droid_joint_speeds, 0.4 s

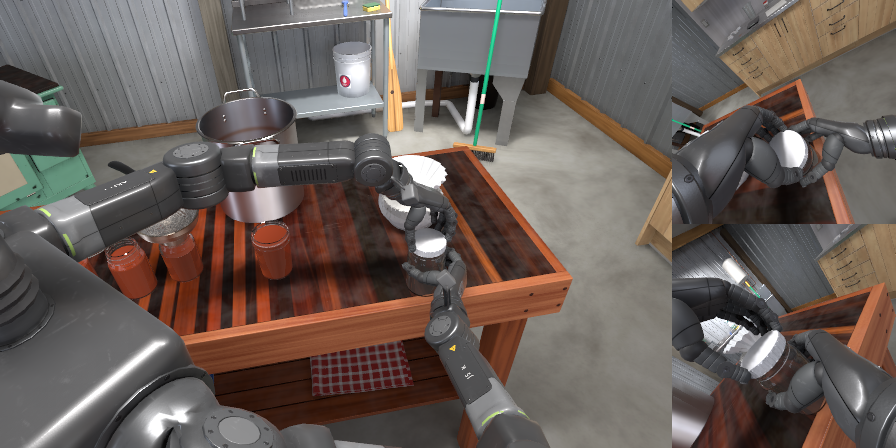R joints 51 45 -79 85 -61 -16 -150, 601 -123 74, 38 90 -21, 92 -39 1, 67, tips 15 6 124, 22 87 125, 4 89 125, -12 90 122, -27 89 109. L joints 85 -2 -86 53 75 -53 26, 596 -134 136, -7 -11 -99, -83 55 0, 63, tips 17 -7 124, 21 -85 125, 3 -86 125, -12 -81 121, -27 -81 109. Torso joints 373. Camera -33 -400 736, 60 48 -64, 58 -81 -6

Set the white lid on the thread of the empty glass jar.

[-0.02, -0.01, 0.01, -0.01, -0.03, 0.01, 0.02, 0.46, 0.000, 0.000, 0.000, 0.000, 0.000, 0.000, 0.000, 0.000, 0.000, 0.000, 0.000, 0.000, 0.000, 0.000, 0.000, -0.05, -0.32, 0.40, -0.93, 0.77, -0.34, -1.98, 0.49, -0.001, 0.002, 0.000, 0.000, -0.003, 0.000, 0.000, 0.000, 0.000, 0.000, -0.003, 0.000, 0.000, 0.000, 0.000, 0.004]
